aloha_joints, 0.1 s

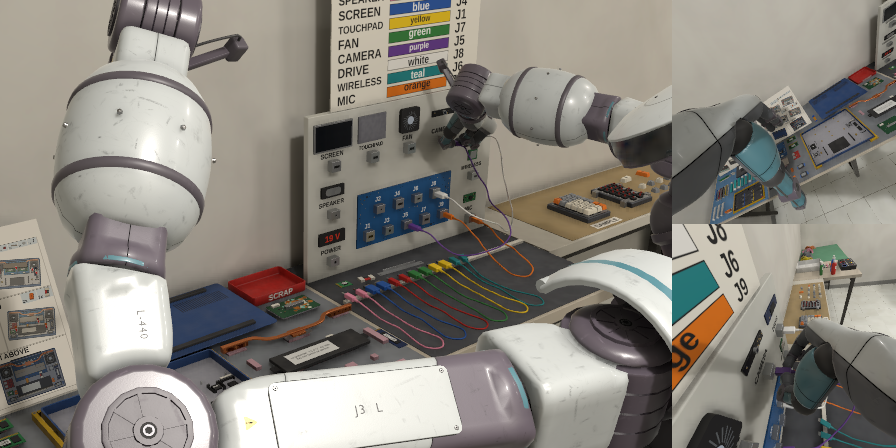R joints 124 43 -91 59 49 -75 131, 1034 -535 244, 63 4 -78, -9 -99 -13, 0, tips 22 45 133, 27 72 135, 9 55 79. L joints 129 78 -56 110 86 -97 30, 607 461 483, 0 0 -100, -100 0 0, 119, tips 21 14 152, 30 -130 154, 6 -130 154. Torso joints 383. Base. Camera -397 959 887, 72 -58 -38, -63 -78 1
[2.254, 1.356, -0.978, 1.921, 1.507, -1.698, 0.531, 1.00, 0.021, 0.014, 0.152, 0.030, -0.130, 0.154, 0.006, -0.130, 0.154, 2.166, 0.751, -1.595, 1.025, 0.847, -1.309, 2.293, 0.00, 0.022, 0.045, 0.133, 0.027, 0.072, 0.135, 0.009, 0.055, 0.079, 0.383, 0.000, 0.000, 0.000]

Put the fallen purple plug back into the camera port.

[2.252, 1.354, -0.979, 1.917, 1.505, -1.696, 0.528, 1.00, 0.021, 0.014, 0.152, 0.030, -0.130, 0.154, 0.006, -0.130, 0.154, 2.168, 0.691, -1.606, 0.950, 0.831, -1.364, 2.311, 0.00, 0.028, 0.063, 0.123, 0.031, 0.054, 0.125, 0.009, 0.055, 0.079, 0.383, 0.000, 0.000, 0.000]
